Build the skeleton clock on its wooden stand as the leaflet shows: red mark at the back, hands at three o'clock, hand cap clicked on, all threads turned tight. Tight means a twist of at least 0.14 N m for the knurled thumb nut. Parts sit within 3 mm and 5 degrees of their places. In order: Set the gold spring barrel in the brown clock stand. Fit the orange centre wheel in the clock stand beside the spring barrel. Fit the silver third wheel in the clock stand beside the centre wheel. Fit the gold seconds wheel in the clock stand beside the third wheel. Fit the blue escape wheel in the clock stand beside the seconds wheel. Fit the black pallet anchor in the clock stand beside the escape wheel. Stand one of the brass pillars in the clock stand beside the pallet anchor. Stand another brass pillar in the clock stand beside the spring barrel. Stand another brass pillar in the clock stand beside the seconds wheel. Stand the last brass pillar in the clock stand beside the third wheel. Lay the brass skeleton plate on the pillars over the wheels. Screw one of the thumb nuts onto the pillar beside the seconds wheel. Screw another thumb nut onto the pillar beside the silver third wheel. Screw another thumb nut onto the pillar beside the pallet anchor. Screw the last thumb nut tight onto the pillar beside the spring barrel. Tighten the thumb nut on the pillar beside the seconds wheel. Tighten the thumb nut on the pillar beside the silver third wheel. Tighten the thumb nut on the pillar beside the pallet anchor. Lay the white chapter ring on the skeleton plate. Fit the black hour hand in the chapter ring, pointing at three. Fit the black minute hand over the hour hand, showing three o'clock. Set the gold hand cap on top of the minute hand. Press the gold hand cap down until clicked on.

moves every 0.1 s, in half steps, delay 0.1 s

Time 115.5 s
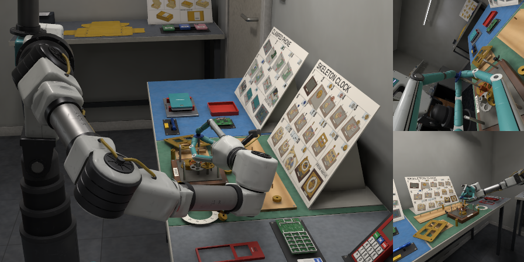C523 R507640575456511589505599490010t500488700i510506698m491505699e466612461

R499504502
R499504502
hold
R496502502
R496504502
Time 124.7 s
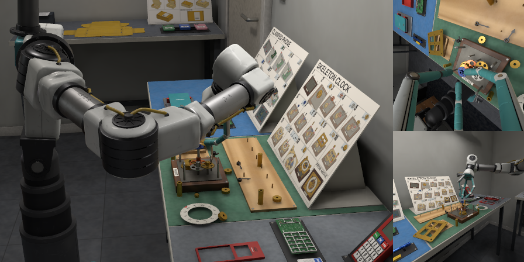C523 R508639574477586546487544411028t500479700i518510700m483510700e481592468

R487492527431538480500e589442586
R487492527434540477500e591440602
R488494525437538475500e586442608
R492494519456530480500e560458583
hold
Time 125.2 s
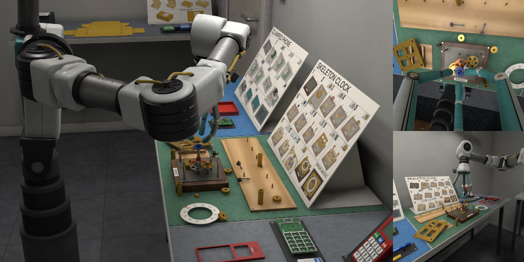C523 R507639576496600507467506406028t500479700i518510700m483510700e498581487

R498496503489508495500
hold
R497498501
hold
hold
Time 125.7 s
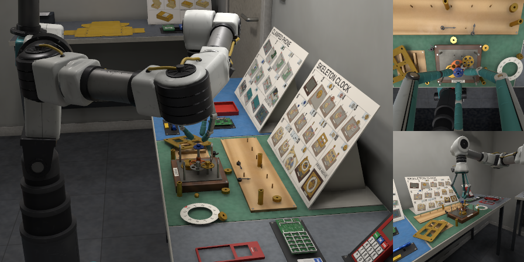C523 R507638576500600500462500407028t500479700i518510700m483510700e500580489

hold
R496498502
R495498504
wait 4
R497504501500494500500t500495500i504503500m495503500
R497508501500488500500
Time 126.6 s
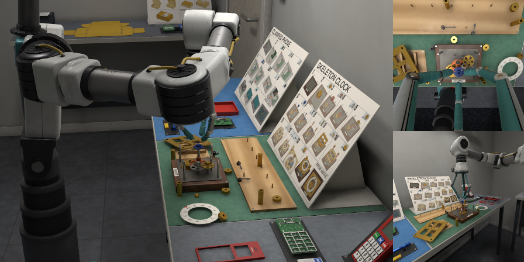C523 R507639577500600500462500407028t500479700i518510700m483510700e500580490

R497508501
hold
Ri501500500
hold
hold
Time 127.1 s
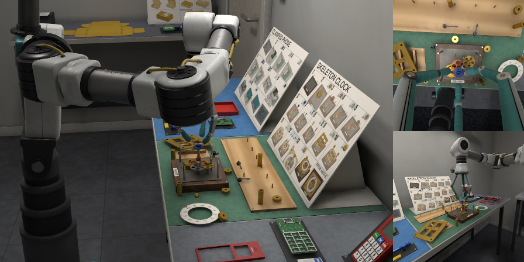C523 R507640576500600500467500406039t500474700i522513700m478513700e500580489

R499512502498502499500
R499526502498506499500
R499536502
R496534502
R497524501
hold
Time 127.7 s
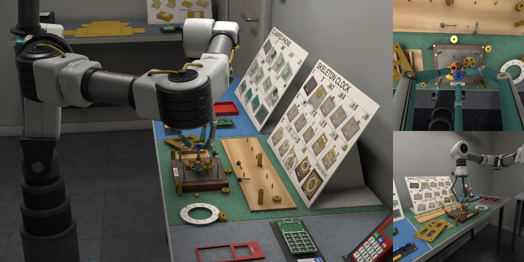C523 R507645576500600499465499406039t500474700i522513700m478513700e500583489

hold
hold
hold
hold
R498498503502502501500t500505500i495497500m505497500
hold
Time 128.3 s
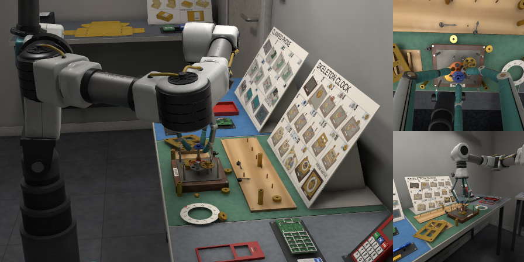C523 R507646576500600500465500406037t500475700i521512700m479512700e500583489

Rt500505500i495497500m505497500
Rt500505500i496497500m504497500
Rt500504499i495497498m505497498
Rt500506498i493496497m508496497
Rt500506498i492495497m508495497
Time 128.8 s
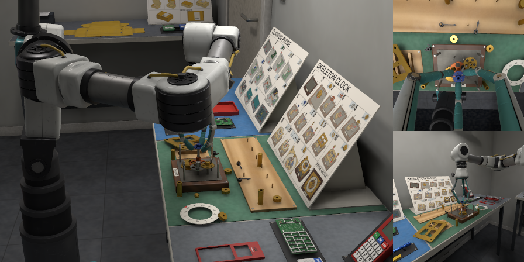C523 R507646576500600500464500407023t500482699i515509699m484509699e500584489

Ri493496498
hold
hold
R496488502
R496478502
R496466502
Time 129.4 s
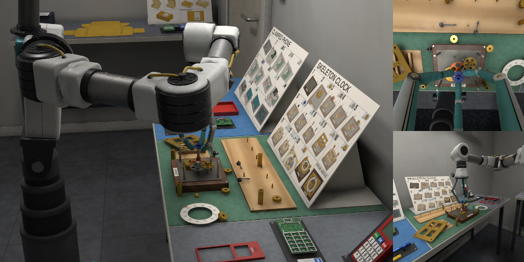C523 R507646576500600500464500407021t500483699i515508699m485508699e500583489

R497458501i496498499m504498499
R499454502t500502500
R501456503t500501501i500500501m500500501
R507474500t500500501m499501501
R519494496501502498500t500498501i502501501m498502501
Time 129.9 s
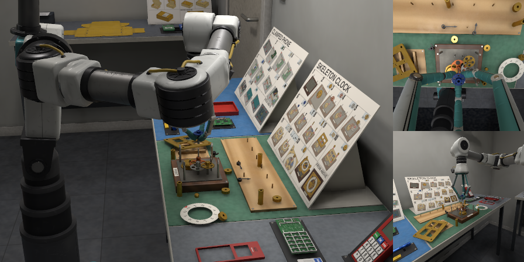C523 R507638577500600500464500407009t500488698i509505698m491505698e500580490

R533516493i502501501m498502501
R540532491501504498500t500498500i503501501m497502501
R539538492i502501500
R531536494499502497500
R519524496i501501500
